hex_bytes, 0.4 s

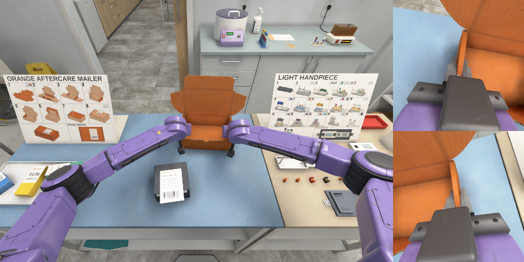R 158 599 525, 4 75 66, 100 -1 -5, 13. L -66 599 540, 4 75 66, 100 0 -6, 14. Base. Head 0 49. Camera 630, 0 75 66, 100 0 0

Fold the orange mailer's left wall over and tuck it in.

8308127AC80B7F9810B7E8757F775880A7F57FAB9E800800800800800
